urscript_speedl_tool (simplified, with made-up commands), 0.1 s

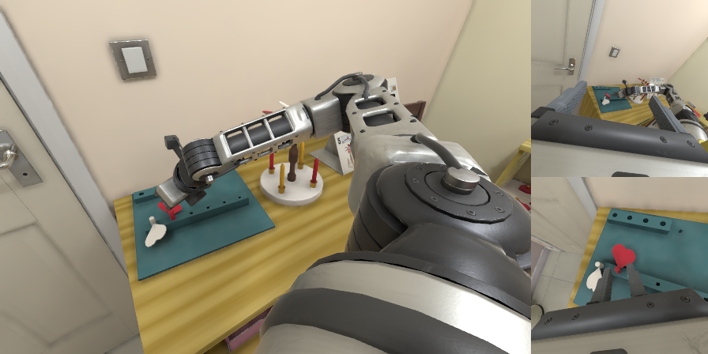R -220 379 420, -53 77 36, 56 0 83, 26. L -346 -14 -64, 9 17 98, 98 -20 -5, 110. Base. Head -58 37. Camera 486, 0 60 80, 100 0 0

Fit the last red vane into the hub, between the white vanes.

right: speedl(in_tool([-0.012, -0.038, 0.071, 0.00, 0.00, 0.00]), a=5)
right: rq_move(195)
left: speedl(in_tool([0.000, 0.000, 0.000, 0.00, 0.00, 0.00]), a=5)
left: rq_move(0)
set_base([0.000, 0.000, 0.00])
set_head([0.00, 0.00])
